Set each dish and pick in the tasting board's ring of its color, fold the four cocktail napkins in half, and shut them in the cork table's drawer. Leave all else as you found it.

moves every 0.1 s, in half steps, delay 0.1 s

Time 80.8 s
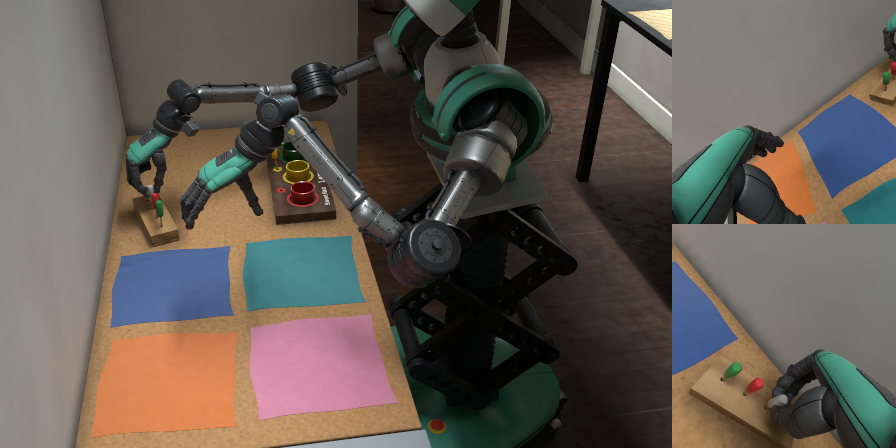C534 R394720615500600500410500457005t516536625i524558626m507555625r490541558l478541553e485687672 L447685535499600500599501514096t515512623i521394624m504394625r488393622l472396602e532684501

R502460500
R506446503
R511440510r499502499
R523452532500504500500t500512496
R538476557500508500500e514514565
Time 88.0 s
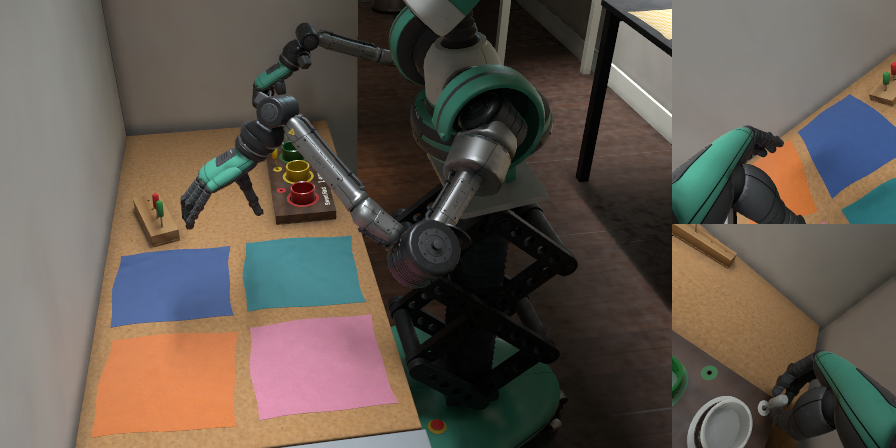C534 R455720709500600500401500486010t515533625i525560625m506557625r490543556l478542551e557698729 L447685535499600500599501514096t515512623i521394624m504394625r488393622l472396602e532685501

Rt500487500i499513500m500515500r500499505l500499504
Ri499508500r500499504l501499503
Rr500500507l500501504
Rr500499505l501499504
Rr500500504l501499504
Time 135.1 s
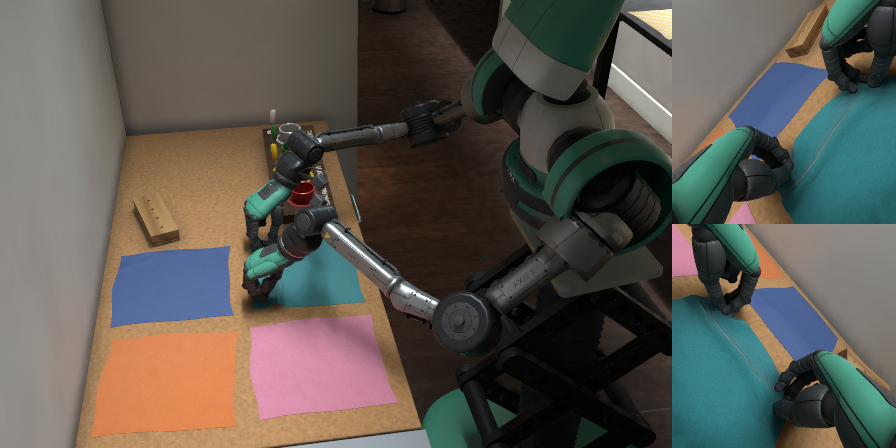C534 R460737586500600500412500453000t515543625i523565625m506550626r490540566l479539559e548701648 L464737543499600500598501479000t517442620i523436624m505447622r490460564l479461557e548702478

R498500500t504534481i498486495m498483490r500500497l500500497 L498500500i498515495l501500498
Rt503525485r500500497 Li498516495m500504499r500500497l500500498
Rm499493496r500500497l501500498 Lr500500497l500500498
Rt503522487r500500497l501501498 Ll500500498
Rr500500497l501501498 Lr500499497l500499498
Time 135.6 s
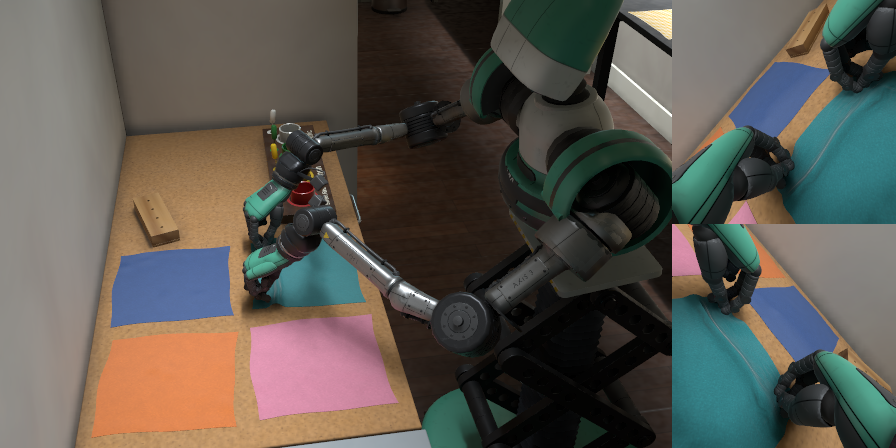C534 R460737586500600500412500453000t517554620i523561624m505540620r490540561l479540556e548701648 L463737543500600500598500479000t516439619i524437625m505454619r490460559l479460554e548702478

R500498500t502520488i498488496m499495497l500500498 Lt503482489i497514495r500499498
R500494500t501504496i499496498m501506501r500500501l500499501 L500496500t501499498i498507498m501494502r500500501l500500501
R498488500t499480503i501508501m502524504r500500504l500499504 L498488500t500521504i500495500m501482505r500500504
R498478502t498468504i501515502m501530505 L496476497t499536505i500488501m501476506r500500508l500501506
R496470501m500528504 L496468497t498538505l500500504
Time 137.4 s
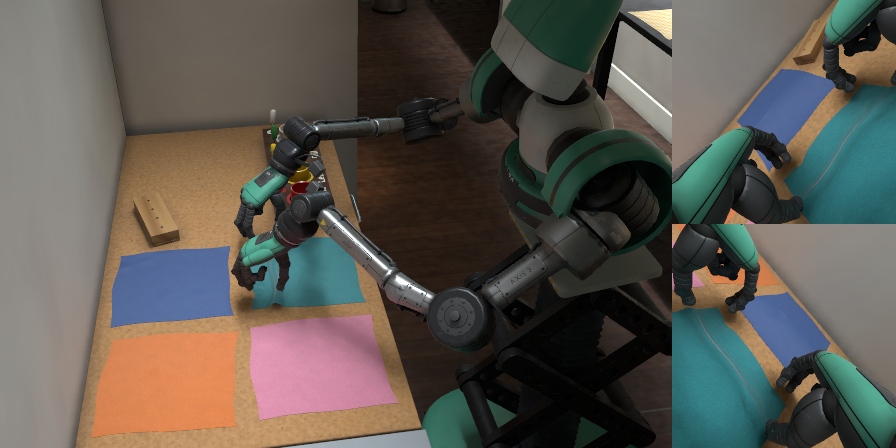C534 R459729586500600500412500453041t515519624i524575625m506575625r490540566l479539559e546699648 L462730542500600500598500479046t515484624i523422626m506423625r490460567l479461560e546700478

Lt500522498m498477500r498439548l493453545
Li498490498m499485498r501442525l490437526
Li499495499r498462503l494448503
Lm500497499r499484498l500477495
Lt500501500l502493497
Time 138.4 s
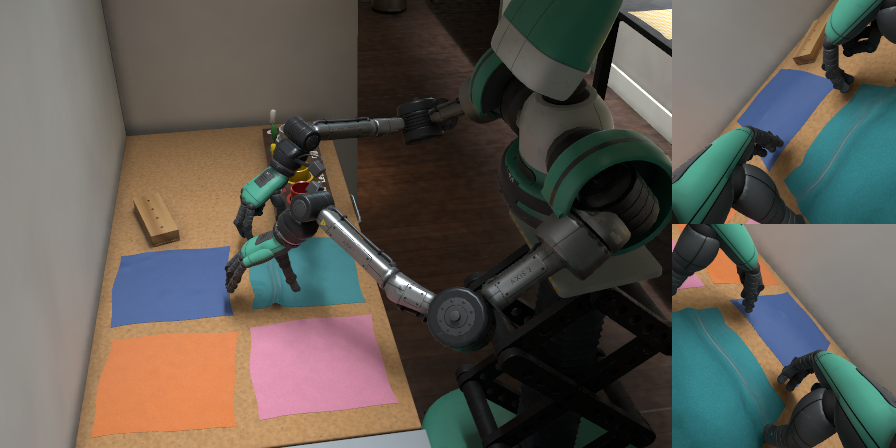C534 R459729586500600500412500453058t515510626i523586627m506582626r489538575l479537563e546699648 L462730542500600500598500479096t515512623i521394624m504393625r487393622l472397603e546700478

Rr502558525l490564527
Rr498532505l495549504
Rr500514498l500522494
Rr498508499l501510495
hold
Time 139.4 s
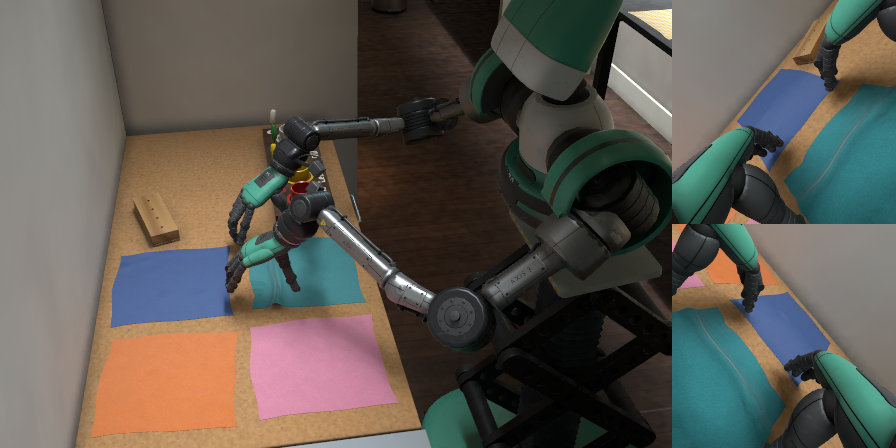C534 R459729586500600500412500453096t515487623i521605624m504606625r487607622l472604602e546699648 L462730542500600500598500479096t515512623i521394624m504393625r487393622l472396603e546700478

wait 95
Rt500503501i500498501m500499500r500499500 Lt500498501i500502501m500501500r500501500l500501500
Rt500512502i500490501m500494500r500494500l500496503 Lt500492501i500510501m500507500r500506500l500505503
Rt500518502i500485501m500488500r500488500l500492505 Lt500487501i500515501m500512500r500512500l500509504
Ri500487500m500488500r500489500 Lt500488500i500513500m500513500r500511500l500511505
Rt500511500i500490500m500488500r500489500l501493503 Lt500488500i500510500m500512500r500511500
Rt500510500i500489500m500488500r500489500l500492503 Lt500487500i500512500m500512500r500511500l500508502
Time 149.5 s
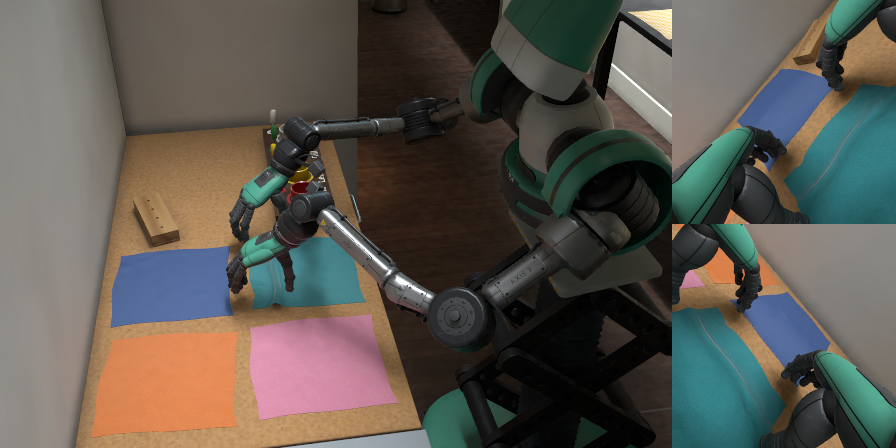C534 R459729586500600500412500453073t515504625i521590625m504595625r487595622l472596607e546699648 L462730542500600500598500479076t515499624i521410625m504406625r487405622l472407608e546700478

Rt500512500i500488500m500488500r500489500l500489502 Lt500486500i500512500m500512500r500511500l500511501
Rt500510500i500489500m500488500r500489500l499488501 Lt500488500i500511500m500512500r500511500l500511500
Rt500503500i500495500m500493500r500489500 Lt500496500i500505500m500506500r500511500l500504500
Rt500502500i500497500m500495500r500495500l500498499 Lt500498500i500503500m500505500r500505500l500503500
Rt500499500m500499500r500496500l500498500 Lt500502500m499500500r500505500
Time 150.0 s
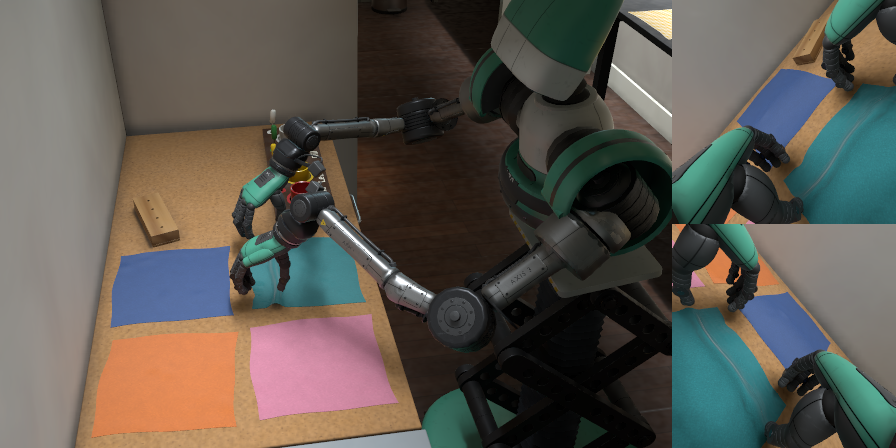C534 R459729586500600500412500453046t515516625i521576626m504579626r487578622l472579609e546699648 L462730542500600500598500479046t515484624i521424626m504421625r487422622l472420609e546700478

Rt500505499i500496499m500499499 Lt500496500i500504500m500501500r500502500
Rt500501500i500499500m500498500 Lt500499500i500501500m500502500
Rt500504500i500498500m500498500 Lt500496500i500502500m500502500
Rt501509499i500496500m500496500 Lt500490498i500504499m500504499
R500500500t500500499i500501500m500499500 L502500500t500499500i500499500m500501500
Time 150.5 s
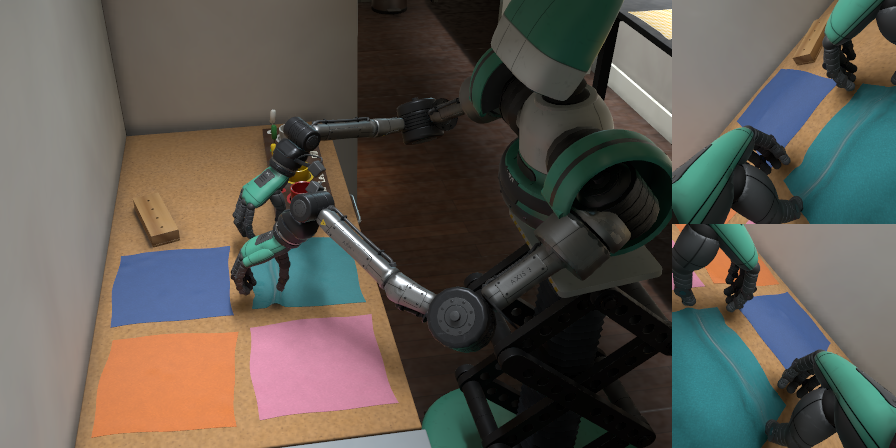C534 R459729586500600500412500453040t515519625i521573625m504576625r487576622l472578610e546699648 L462730542500600500598500479041t515482624i521427625m504424625r487424622l472422609e546700478

R500502500t500498500 L502502500
R500504500 L502504500
R500504500 L500504500i500498500
R500506500t500499500 L500506500
R502506500 L500506502
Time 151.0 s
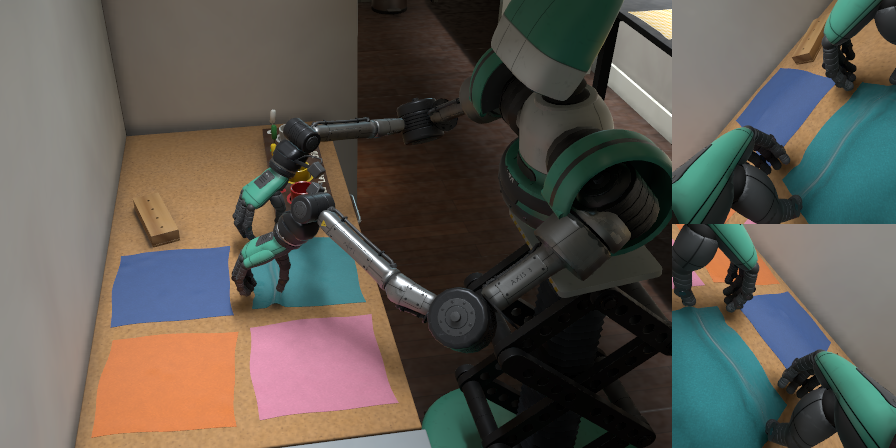C534 R459730586500600500412500453041t515519624i521575625m504575625r487576622l472578610e546699648 L462730542500600500598500479041t515481624i521425625m504425625r487424622l472422609e546700478

R502508498 L502508502
R502508500 L502508502
R500510500 L502510500
R500510500 L500508500
R502510498 L502510500
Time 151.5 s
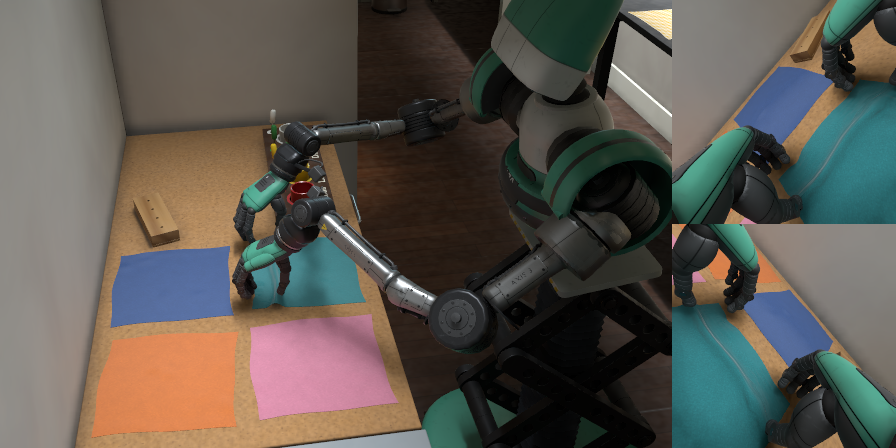C534 R459732586500600500412500453041t515519624i521575625m504575625r487576622l472578610e546699648 L463733543500600500598500479041t515481624i521425625m504425625r487424622l472422609e546701478

R502510500 L502510500
R500508500 L502510500
R500508500 L502508500
R500508498 L502508500
R502508500 L502508500
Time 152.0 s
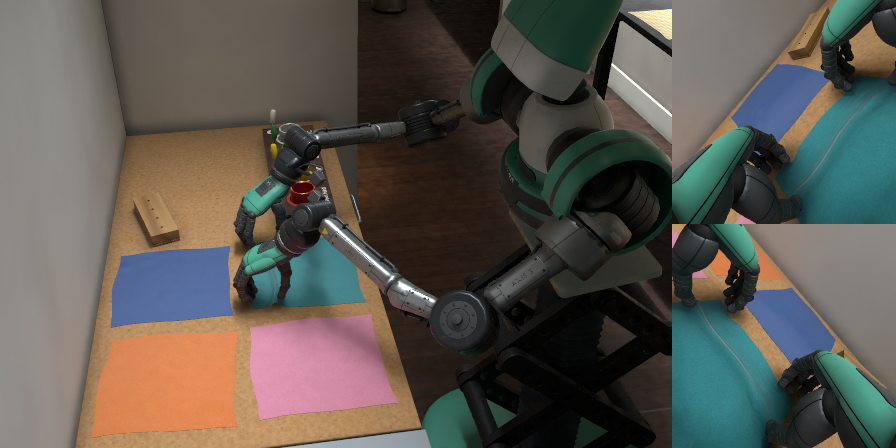C534 R459735586500600500412500453041t515518624i521575625m504575625r487576622l472578610e547700648 L463735543500600500598500479041t515481624i521425625m504425625r487424622l472422609e547702478

L500506500
R500502500
R500500500
hold
hold
R500500500
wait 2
L500500500
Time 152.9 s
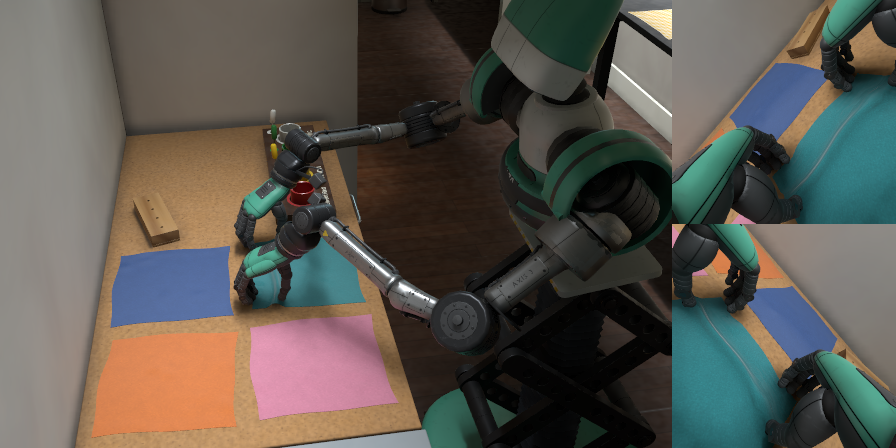C534 R459736586500600500412500453041t515518624i521575625m504575625r487576622l472578610e547701647 L463736543500600500598500479041t515481624i521425625m504425625r487424622l472422610e547702478

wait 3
R500502500 L502502500
R500504500 L502504500
R502506500 L500506500
R502506500 L500508500
R500508500 L500508500
hold
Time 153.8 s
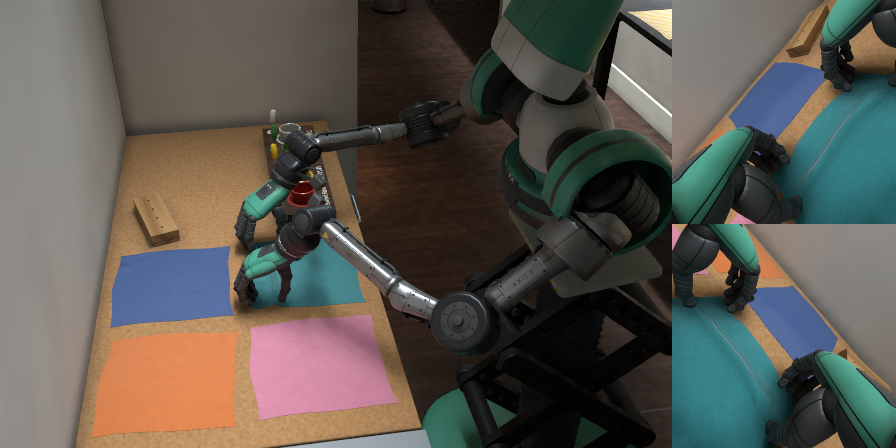C534 R459737586500600500412500453041t515519624i521575625m504575625r487576622l472578610e547701647 L463737543500600500598500479041t515481624i521425625m504425625r487424622l472422609e548702479

R500508500 L500508500
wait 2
Ri500501500 Lt500501500
hold
Li501499501m500500501
hold
Rt500500501
Lm500499500
L502510500
R500510500
R500510500500500498500t501499500 Li501498500
hold
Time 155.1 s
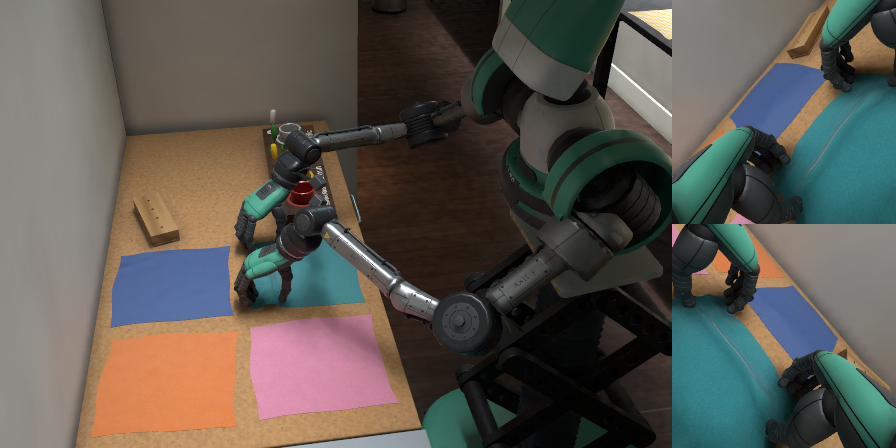C534 R459737586500600500412500453041t514519625i521575625m504575625r487576622l472578610e547701647 L463737543499600500598501479042t515482624i521425626m504425625r487424622l472422609e548703478

R500508500503500496500 L500510500500500500500
Lm499499500
R500510500 Li500498500
Ri500499500 Lt500499500
Lm501500500
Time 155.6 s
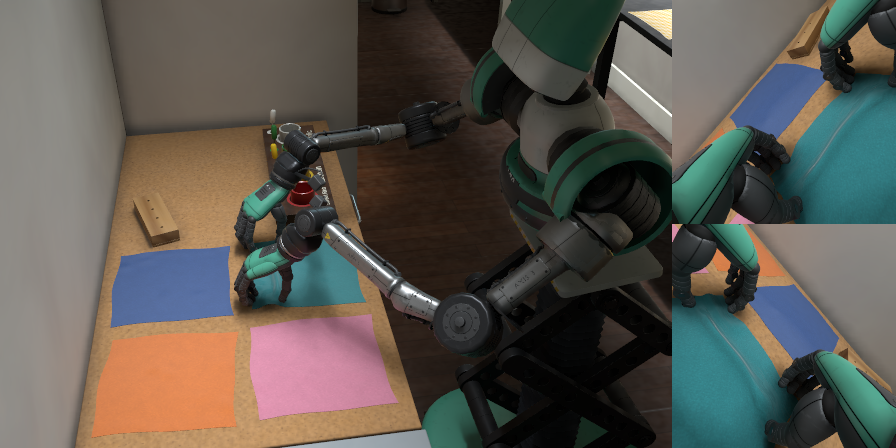C534 R459737586501600501412501453042t515518625i521575625m504575625r487576622l472578610e546701647 L463737543498600500598502479042t515482624i521425625m503424625r487424622l472422609e548703478

Lm501500500
Li500499500
Rt500501500 Lt501500501
Ri500500501m500501501 Lm500501500
hold
Li500501500
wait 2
Rt500504500i500495500m500497500r500496500l500498500 Lt501496500i500503500m500503500r500504500l500502500
Rt500506500i500493500m500495500r500494500l500496500 L500510500t501494500i500505500m500505500r500506500l500504500
Rm500495500
R504512501t500505500i500492500m500494500r500494500l500496500 L500510502i500505500m500505500r500506500l500504500
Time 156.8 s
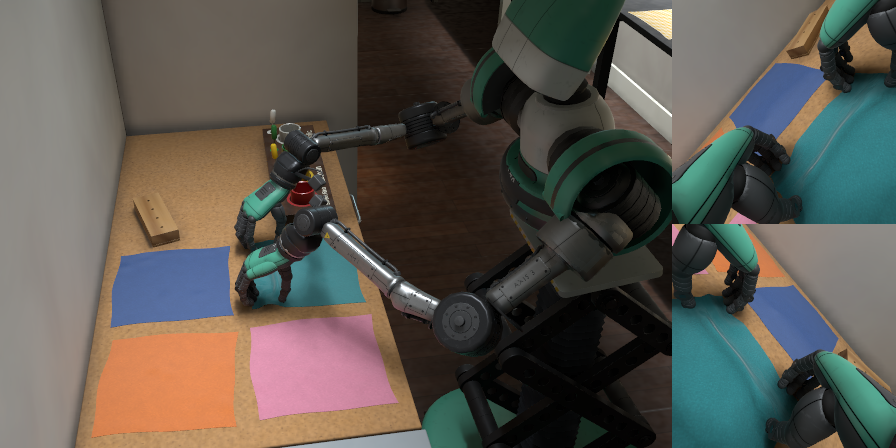C534 R459737585500600501412500453037t515522625i521574626m504573626r487573622l472576610e547701647 L463737543499600500598501479038t514481625i521427625m504428625r487427622l472424609e548703478

R504512501t500505500i500497499m500494500r500494500l500496500 L500510502t501499499i500504500m500505500r500506500l500504500
R504512499t500505500m500494500r500494500l500495500 L500508502i500504500r500506500l500504500
R504512499t500505500m500494500r500494500l500495500 L500508502i500505500m500505500r500506500l500504500
R506510499t500505500m500494500r500494500l501494500 L502508502t501499500m500505500r500506500l500505500
R506510499500500498500t500506500i501499500m500494500r500494500l501494500 Li500505500m500505500r500506500l500505500
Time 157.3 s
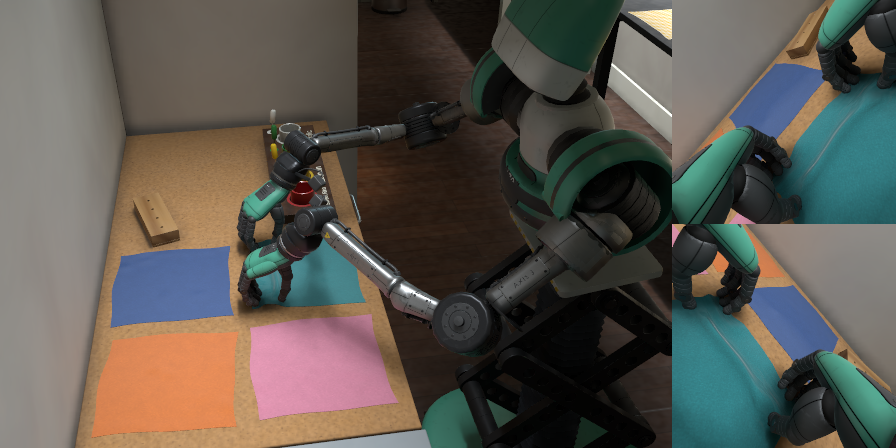C534 R459737585500600501412501453026t515527625i520573626m504565626r487564622l472570610e547701647 L463737543498600500598502479032t515480624i521432625m504434625r487436622l472430610e548703479

Rt500507499m500499499r500494500l500494500 L503510504i500506500m500505500r500506500l500506500
R504510499t500507499r500494499l500494500 Li500501500m500505500r500506500l500506500
R504510499t500507499r500494499l500494500 Lm500505500r500506500l500506500
R504510497r500494500l500494500 L505512505m500505500r500506500l500506500
Rt500506500i500499500r500495500l500494500 Lm500506500r500506499l501506500
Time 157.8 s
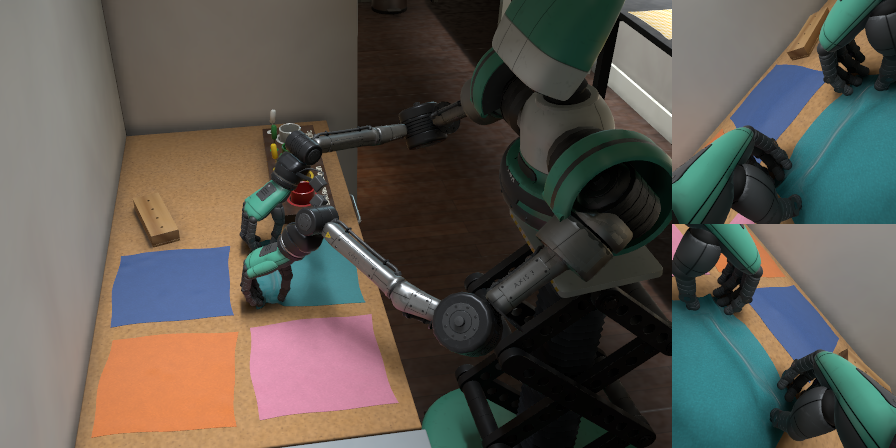C534 R459737585500600501412501453019t515533625i521573626m504563625r487555621l472560610e547701647 L463737544497600500598503480027t514480624i521434626m504441626r487445622l472438610e548703479

Rt500505500r500495500l500494500 L505510505t501497500i500502500m500501500
Rt501506500r500495500l500494500 L504510501499500496500t501490499i500505499m500502499r500496500l500501500
Rt501507500l500494499 Lt501483497i500509498m500504498r500495500
Rt502507498i500497499m500499500r500512500l500504500 L502512500t502480495i500512496m500506497r500496500l500500499
Rt502513495i500493498m500497499r500514500l501512500 Li500513497m500506498r500501500l500502500
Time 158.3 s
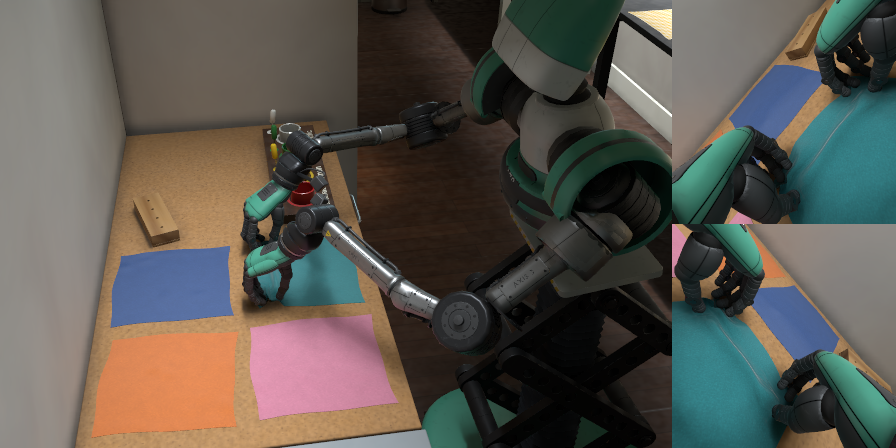C534 R460737585500600501412501453015t514538626i521572626m504563625r487547622l472551610e547701647 L463737544498600500598502479017t515472624i521435626m504444625r487447622l472443610e548703479

Rt503519492i500490498m501495499 Lt501491498l500503500
R498508498t503520492 Li500507499m500503500r500502500
Rt502511495i500493499 Li499507498m500503500r500502500l500503500
Rt501505498m500498499 Lt500495499i499508498m500504500r500503500l500503500
R504508501 Lt500494498i499509497r500503500
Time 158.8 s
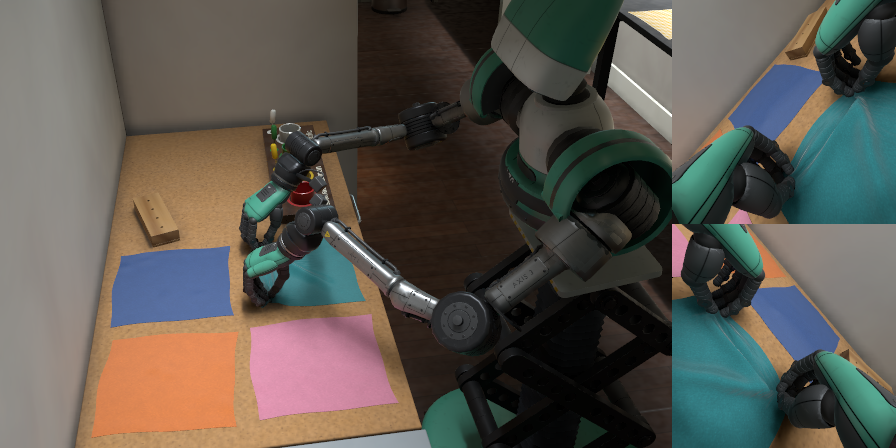C534 R459737584501600501412501453000t516555619i521566624m504560624r487561622l473563610e547701647 L463737544498600500598502479000t517459621i521443625m504451623r487448622l472446609e548703479

Lm500503499r500503500l501503500
Rr500499500 Lt500493498i500510497m500503499r500503500
hold
hold
Lt500492498i499511497m501502500l500501500
R502508500500500498500 Lt500492497
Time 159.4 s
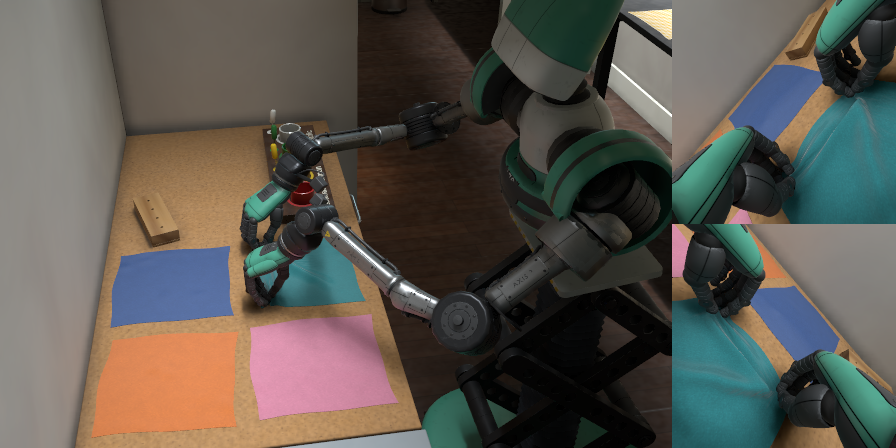C534 R460737584500600500412500453000t516556619i521566624m504559624r487560622l473563610e547701647 L463737544498600500598502479000t517459622i521443625m504455623r487453622l473450610e548703479

R502506500 L504510499t500491497
R502502500 L504508499i500511497m500503499
R502496500 L502502498t500491497
R502490500 L502494498i500511496
R502482500m500498500 L504486499t500490496i499511496
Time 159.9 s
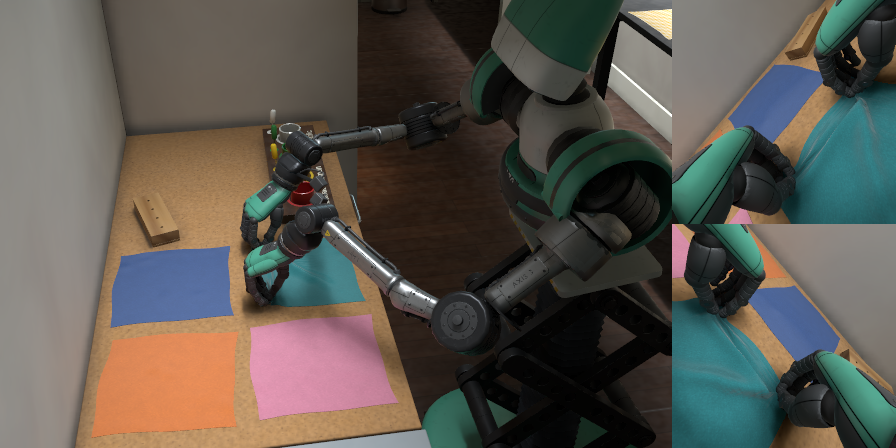C534 R460737585501600500412501453000t517556619i521564624m504559624r487560622l473563610e547701647 L463737544499600500598501479000t517459622i521446626m504457623r487453622l473451610e548703479

R502478500l500499500 L504480501
R504476501500500502500 L504476501
R508478501499500504500t500503499i500496499 L506476501500500502500
R510480501499500506500t499488505i500501501m500499501r500496500l500497500 L510480501499500506500
Rt499491505i500499501m500497501r500494500l500494500 L508488501
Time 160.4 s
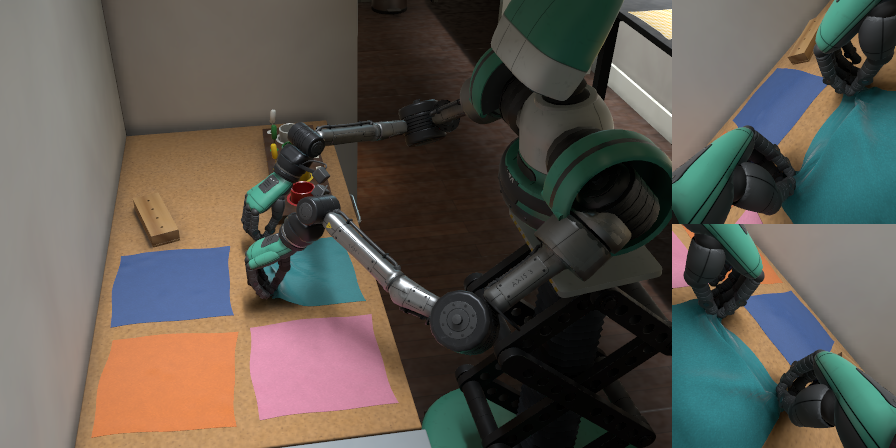C534 R461732585499600500412499453000t516556619i521565624m504558624r487560622l473562610e547700648 L465732544498600500598502479000t517459622i521446626m504457623r487453622l473451610e547702479

Rt499489505i500498501r500494500
Rt499494502i500496500m500495500r500494500l500494500
R500500500t500492501i500493500m500501500r500502500l500500499 L500500500
Rt500486500i499500500m500508500r501508499l500508500
R502500498t500482500i500507500m500515500r500514500l500515500
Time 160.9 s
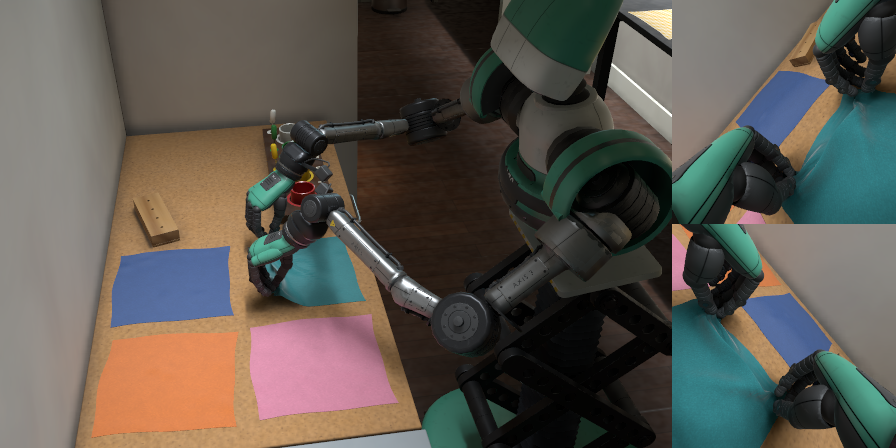C534 R461731585498600500412498453001t515542625i521560625m504555625r487554622l472556609e548700649 L465731545497600500598503479000t517459622i521446626m504457623r487453622l473451610e548702478

R502502498500500498500t500480500i500515500r500516500l500514501
R504504497501500496500t500482500i500515500m500516500r500517500l500515500
R502502498501500496500r500510500l500512500
Ri500505500r500507500l500509499
R500500498500500498500
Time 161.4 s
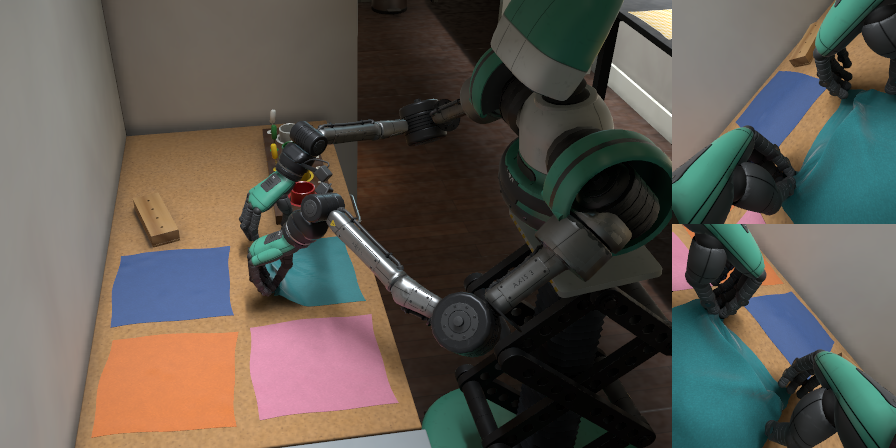C534 R462731584500600500412500453044t515517625i521577625m504576625r487576622l472578610e547700648 L465731545497600500598503479000t517459622i521446626m504457623r487453622l473451610e548702478

hold
hold
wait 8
R502502500
R502504500
R500508500
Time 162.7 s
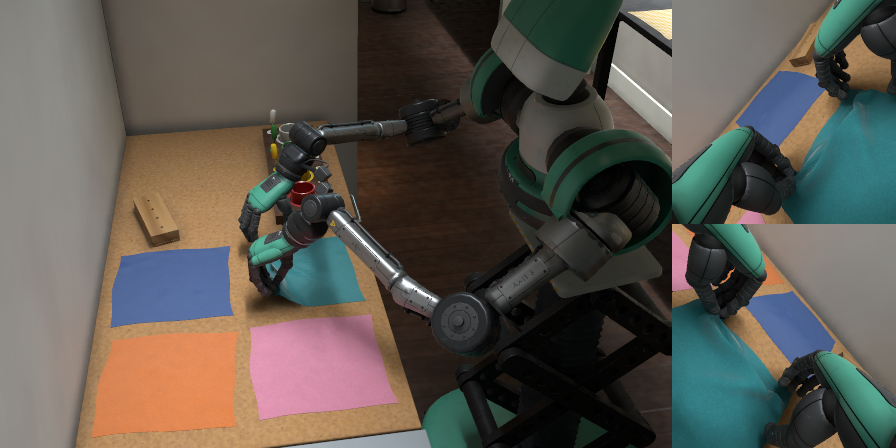C534 R462731584501600500412501453047t515515625i521577625m504578625r487578622l472580609e547700648 L465731545497600500598503479000t517459622i521446626m504457623r487453622l473451610e548702478

R500512500
R500516500
R500516500
R500514500
R502510500
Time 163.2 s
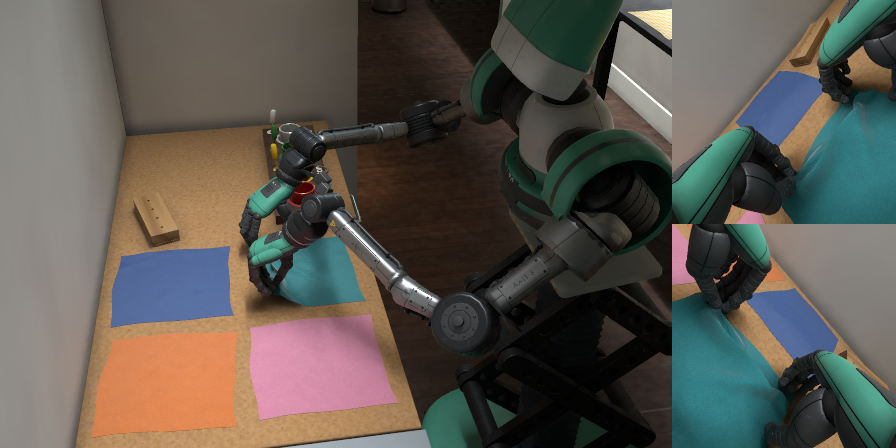C534 R462735584501600500412501453047t515515625i521577625m504578625r487578622l472580609e548701648 L465731545497600500598503479000t517459622i521446626m504457623r487453622l473451610e548702478

R502506500
R500504500
hold
hold
hold
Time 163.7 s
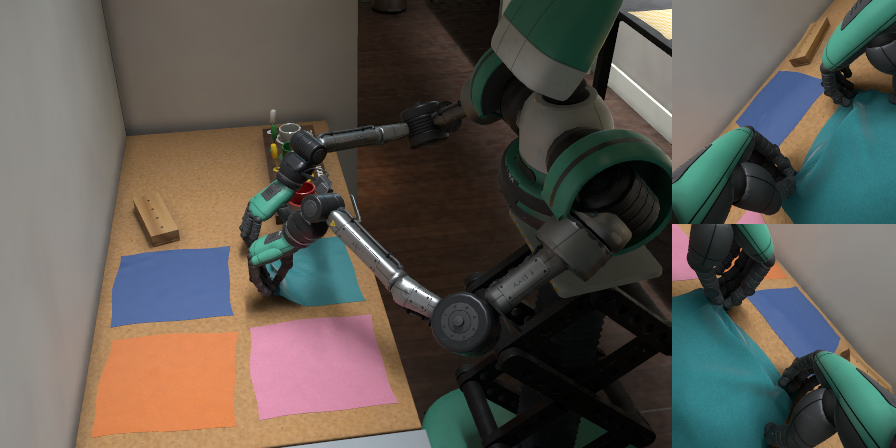C534 R462736584501600500412501453047t515515625i521577625m504578625r487578622l472580609e548701648 L465731545497600500598503479000t517459622i521446626m504457623r487453622l473451610e548702478

hold
R502502500
R502504500
R500504500
R500504500
R500506500
hold
Ri500501500
